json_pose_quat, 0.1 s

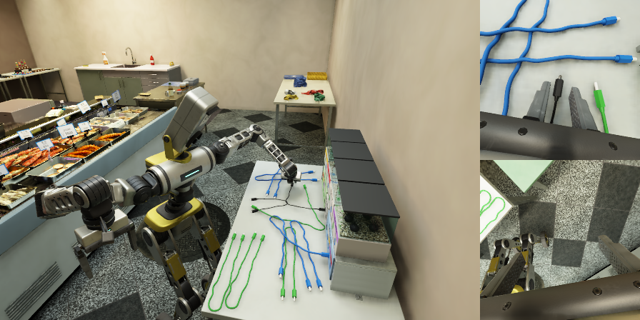R 350 -460 362, 0 0 -100, 0 -100 0, 110. L 234 644 45, -26 62 -74, 92 39 0, 29. Base. Camera 956 -627 911, -60 66 -45, 75 66 -2
{"right": {"position": [0.350, -0.460, 0.362], "rotation": [0.000, -1.000, 0.000, 0.000], "gripper": 0.110}, "left": {"position": [0.234, 0.644, 0.045], "rotation": [0.300, -0.517, -0.777, -0.198], "gripper": 0.029}, "base": [0.000, 0.000, 0.000]}

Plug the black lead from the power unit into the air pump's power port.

{"left": {"position": [0.230, 0.653, 0.020], "rotation": [0.300, -0.513, -0.779, -0.197]}}
